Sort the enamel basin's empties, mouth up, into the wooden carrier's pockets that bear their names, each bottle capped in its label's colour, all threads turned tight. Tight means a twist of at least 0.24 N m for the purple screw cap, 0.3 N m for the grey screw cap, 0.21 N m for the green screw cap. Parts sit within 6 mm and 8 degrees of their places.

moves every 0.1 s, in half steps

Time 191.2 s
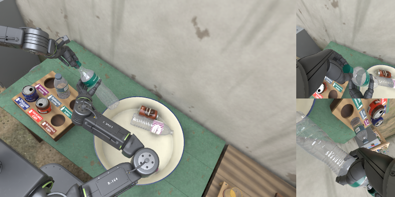C559 R476697379546493588433563540051t513509605i518572606m504572606r490572603l477578590e530685289 L459675383560577478518461410023t514479604i516443605m503444605r489449602l476447592e361635366

L503520507472516483500
L506516501480512489500
L507512497
L507506491t500474491i501518494
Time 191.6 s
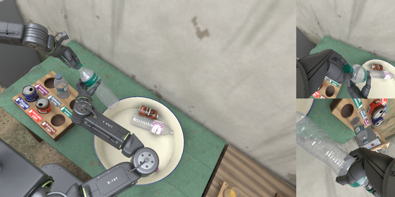C559 R476697380546493588433563540051t513509605i518572606m504572606r490572603l477578590e530685289 L460677384562571467510451414022t514479604i516443605m503444605r489449602l476447592e359640370

L506502489500500500500
L504498486508496503500
L504496486515490506500
L504496485524484512500e527458470
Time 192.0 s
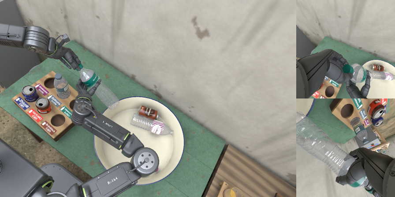C559 R476697380546493588433563540051t513509605i518572606m504572606r490572603l477578590e530685289 L460678383562573471513454412023t513479604i517443605m503444605r489449602l476447592e360639369

L504498486530482515500e534450463
L506502489526484512500e533460471
L505506495t500474491i500518493m501509497e525478484
L504510499
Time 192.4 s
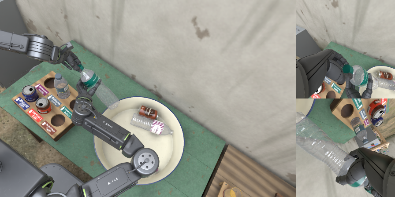C559 R476697379546493588433562540051t513509605i518572606m504572606r490572603l477578590e530685289 L461678382559579485522467408022t512479604i518444605m503444605r489449602l476447592e364633365

L504510501506504499500
L504506501523532494500
L502504498547564485500
L498502498566590478500e423550524
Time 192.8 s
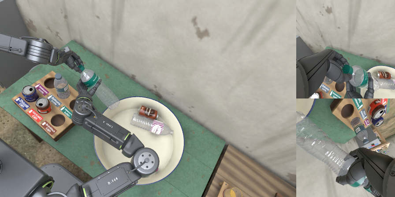C559 R476697380546493588433563540051t513509605i518572606m504572606r490572603l477578590e530685289 L462679382560579485505478402022t511479604i518445605m503444606r489449602l476447592e362634366

L497502495577604476500
L497502495581608474500
L497502495581610474500t504474490
L499502496575600475500
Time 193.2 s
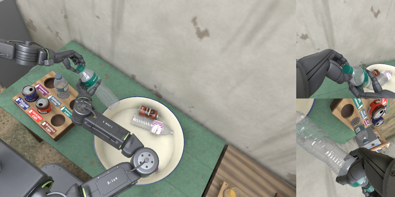C559 R476697380546493588433563540051t513509605i518572606m504572606r490572603l477578590e530685289 L462679382561577483451520415022t511479604i518445605m503444606r489449602l476447592e349645370

L498504498569590476500
L498502498560582479500e471556516
L500502498556574480500e482570525
L502500500552568480500
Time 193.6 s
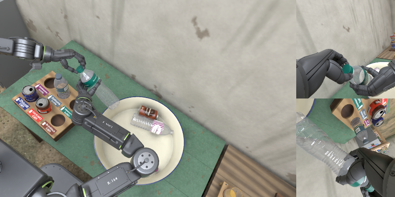C559 R476697380546493588433563540051t514509605i518573606m504572606r490572603l477578590e530686289 L462680381560577480425547453022t513479604i518444605m503444605r489449602l476447592e343654373

L502498502548562479500
L501500504550568480500
L500500502558580479500
L498500500567594476500
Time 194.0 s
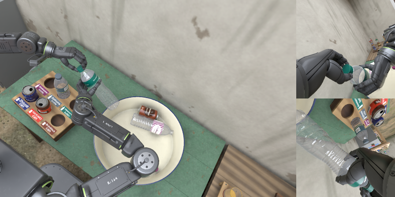C559 R476697380547493588433563540051t514509605i518573606m504572606r490572603l477578590e530686289 L462680382560578480420560497022t513479604i518444605m503444605r489449602l476447592e345672380

L498498498573606471500
L500498498578612470500
L500498498578614468500
L500500498569602470500
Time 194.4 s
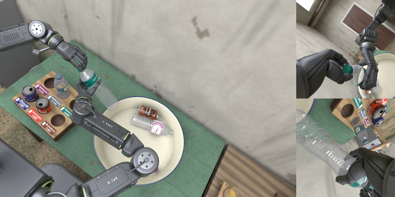C559 R476697380547493588433563540051t514509605i518573606m504572606r490572603l477578590e530685289 L462680382558578477446558561022t513479604i518444605m503444605r489449602l476447592e358684385

L501500496548572479500
L501500496526542488500
hold
hold
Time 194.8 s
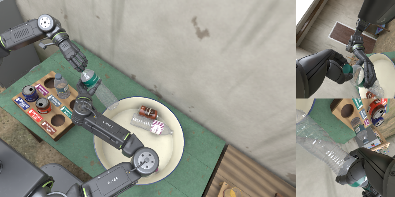C559 R476697380546493588433563540051t514509605i518573606m504572606r490572603l477578590e530685289 L462680382558578475467550580022t513479604i518444605m503444605r489449602l476447592e368685387

hold
Rt497523496m499491498r501495499 Lt502475492i498518494
Lt501484496i499511497m501506498
Lt500497500i500502500m500501500
Lt500501500i501499500m500499500r500499500l500499500
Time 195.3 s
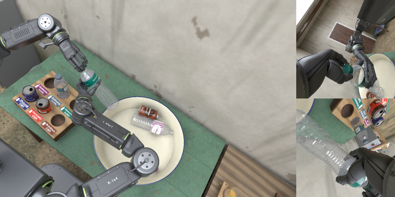C559 R476697380546493588433563540051t513509605i518573606m503572605r490572602l477578590e530685289 L462680382558578475467550580024t513480604i518443605m503444606r489449602l476447592e369685387

Li500499500m500498500r500498500l500498500
Lt500501500i500498500m500498500r500497500l500497500
Lt500502500i500498500m500497500r500497500l500497500
Lt500507500i500493500m500493500r500489500l500490500
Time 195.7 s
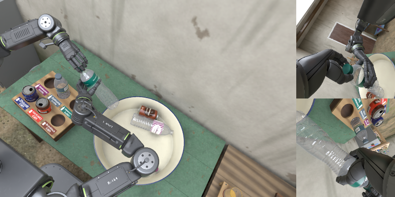C559 R476697380546493588433563540051t513509605i518573606m503572605r490572602l477578590e530685289 L462680382558578475467550580028t513481604i519440605m503441606r489447602l476445592e369685387

Lt500508500i499490500m500492500r500488500l500487500
Lt500505500i499493500r500489500
Li499499500
hold
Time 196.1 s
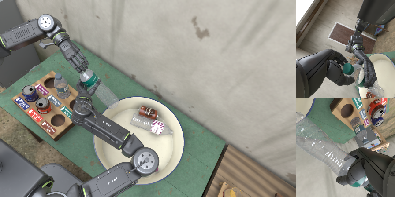C559 R476697380546493588433563540051t512509604i518572606m503572605r490572602l477579590e530685289 L462680382558578475467550580043t513488604i518433605m503433606r489433602l476432592e369685387

hold
L498498498493488503500
L499498496474458510500
Rt500523497 L499500496452428519500
L499500494435408524500e400492480
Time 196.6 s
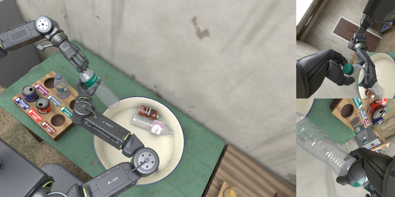C559 R476697380546493588433563540051t512509605i518572606m503572605r490572602l477579590e530685289 L462680382558578477453555569042t513488604i518434605m503433606r489433602l476432592e364686386

L499500496427398525500
L499498496425394525500
L499498494428394523500
L499496494432402520500e439398462
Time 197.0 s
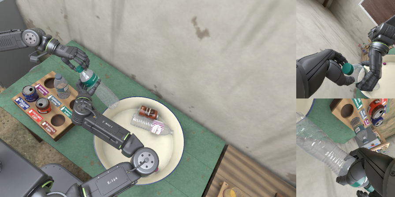C559 R476697380546493588433563540051t512509605i518572606m503572605r490572602l477579590e530685289 L462681382558579480421560511042t513488604i518434605m503433606r489433602l476432592e349680382

L499494492439410517500
L499494492441416517500
L499494494440414519500
L500494498438410521500
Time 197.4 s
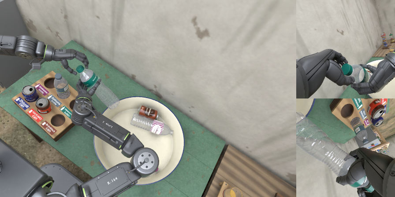C559 R476697380546493588433563540051t512509605i518572606m503572605r490572602l477579590e530685289 L462681381558579481422546457042t513488604i518434605m503433606r489433602l476432592e344664377

Rt501524497i499489500m501491499r500494500l499500500 L502494500434402522500e540432490
L504494503432396522500
Rr500495500l500496502 L504494501430392523500
L502496498435398524500e579426488
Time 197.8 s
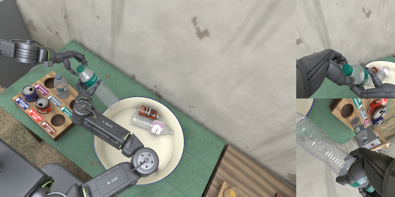C559 R476697380546493588433563540051t513509605i517573606m503572605r490572603l477578591e530685289 L462680382557580482453514413042t513488604i518434605m503433606r489433602l476432592e351654376

L501496496452426519500
Rt499524496r500494499l500499500
R498498498
hold
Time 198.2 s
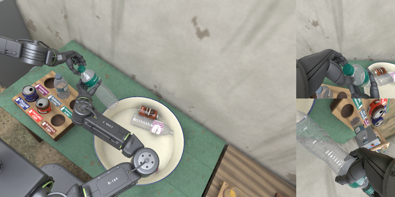C559 R476697380546493588433563540051t515508605i517572606m503571605r489570602l477575592e530685289 L463680382556581484483492402042t513488604i518434605m503433606r489433602l476432592e358647374

hold
Rt496524496r501495500l500501500
L501500496502500500500t500497500i500501500m501501499r500502500l501502500
L503496494504498501500t500490499i500505499m501503499
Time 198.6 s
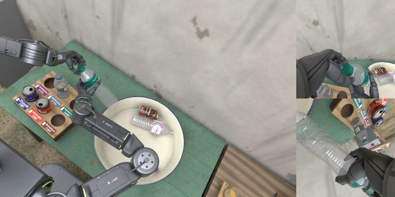C559 R476697380546493588433563540051t514509605i517572606m503571606r490571603l477576591e530685289 L462680382556581484483492402041t513488604i518434605m503433606r489433602l477432592e358647374

L505494493506496501500t500496500i500503500m500504500r500503500l500503500
L505494493t500496500i500505500m500505500r500505500l500505500
Lt500497500i500504500m500505500l500505500
Li500505500m500505500r500505500l500505500
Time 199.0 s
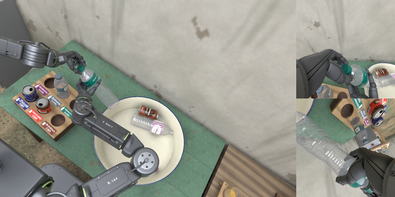C559 R476697380546493588433563540051t513509605i517572606m503571606r490571603l476576591e530685289 L463679381556582487485494401029t513481604i518440605m503439605r489438602l477437592e360646374

Lt500497500i500504500m500505500r500505500l500505500
Lt499500500i500504500m500505500r500505500l500505500
Lt500502500i500505500m500499500r500505500l500505500
Lt500491498i500504499m500502499r500504500
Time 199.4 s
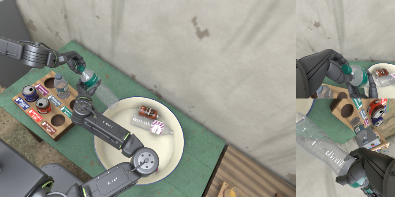C559 R476697380546493588433563540051t513508605i517572606m503571606r490571603l477576591e530685289 L463679381556582487485494401026t513482604i518444605m503442606r489444602l477444592e360646374

Lt502478494i500508497m500505498
Lt503472491i499511496m500508498
L498500498506508499500t502479494i499510497m500507498
L498500498526534492500i499512497m501509497r500502500l500502500
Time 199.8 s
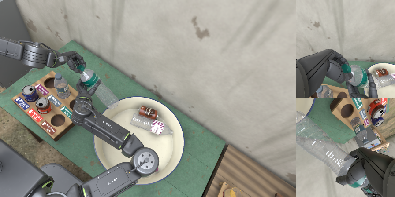C559 R476697380546493588433563540051t513508605i517572606m503571606r490571603l477577591e530685289 L463679381556582487484495401022t513477604i517444605m503441606r489447602l477445592e360646374

L498500498545562487500m501510497
L496500497557584483500t501480493e433560514
Rt497524496i501489499l501500500 L496500497566594480500t500476491i500514496
L496500497568600478500t500473489i500516495m501510496
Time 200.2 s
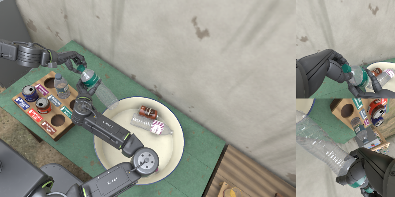C559 R476697380546493588433563540051t513508605i517572606m504571606r490571603l477577591e530685289 L463679381557581486451520415021t515477604i518444605m503442606r489449602l477447592e351653376

L499502496568600478500t501471488i499517494m501511496
L498500498564592480500t501472488i499516494
L500500500560584479500
L500496502552574480500
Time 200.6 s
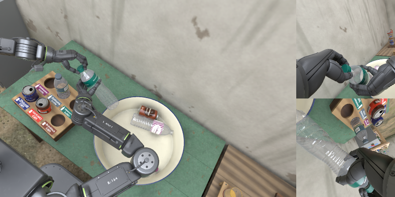C559 R476697380546493588433562540051t513508605i518572606m504571606r490571603l477577591e530685289 L463680380557580484422548460021t514477604i518445605m503441606r489449602l477447592e345662377

L502496502546566481500
L500496502539558484500
R498500498500500498500i500491500r500495499l499499501 L500498498537554486500
L501498496534552487500
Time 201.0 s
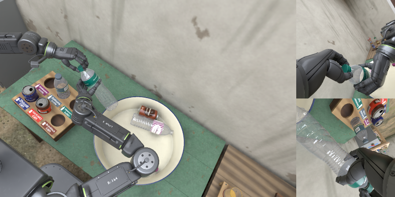C559 R476697380546493588433562540051t513508605i518572606m504571606r490571603l477576591e530685289 L463680381559579484420559498021t515477604i518445605m504442606r489449602l477447592e346673381

Rl500498501 L501498494532550487500
L501496496530548489500
L501496496530548489500t497472488
L501496496530546491500
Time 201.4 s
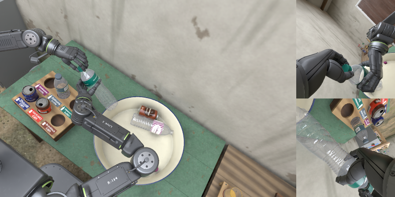C559 R476697380547493588433562541051t513508605i518572606m503571606r490571602l477575592e529685289 L463680382559579483426562528020t518476604i518444605m503443605r489449602l477447592e351681383

L501496494528544490500
L501496494528542490500t494472488
L501496494526542492500
L501498494526540492500t491472488
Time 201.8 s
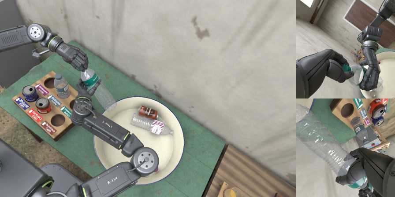C559 R476697380547493588433562541051t513508605i518572606m503571606r490571602l477575592e529686289 L463680382559578481438559551018t518475604i518446605m503443605r489449602l477447592e357684385

L501498494525540494500
L501498494523538494500t492474488i499513495m501511495
Re498500500 L501496496523536494500e543496507
R499498496 L501496496523534494500t493477489i499508497m501512495r501506498
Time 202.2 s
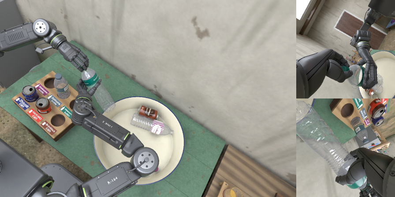C559 R476697380547493588433562541051t514509605i518572606m503571606r490570602l477574592e529686289 L463680382559579480452554569013t517472603i518450603m503443605r489448602l477447592e363685386

L501496494521532493500
Rt494524496i500490500r501495500 L501496494517526495500
Lt490478490r501503499
L501498494506510499500
